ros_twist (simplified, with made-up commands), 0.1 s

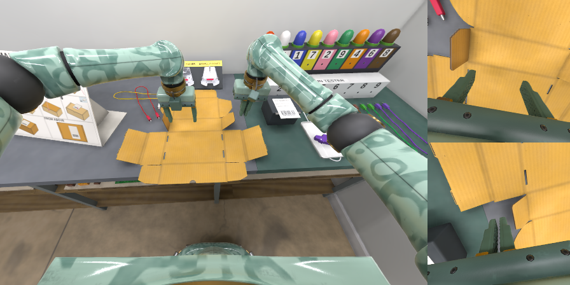R 598 -115 82, -1 9 -100, -3 100 9, 6. L 569 115 79, 1 -1 -100, 1 -100 1, 80. Base. Head 0 54. Camera 179 0 470, 58 0 -81, 0 -100 0

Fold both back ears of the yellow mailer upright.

right_twist: {linear: {x: 0.019, y: -0.006, z: -0.061}, angular: {x: 0.41, y: 0.01, z: 0.04}}
right_gripper: {position: 0.008}
left_twist: {linear: {x: -0.153, y: 0.045, z: -0.074}, angular: {x: 0.00, y: -0.03, z: 0.15}}
left_gripper: {position: 0.080}
cmd_vel: {linear: {x: 0.000, y: 0.000}, angular: {z: 0.00}}
head: {pan: 0.00, tilt: 0.00}
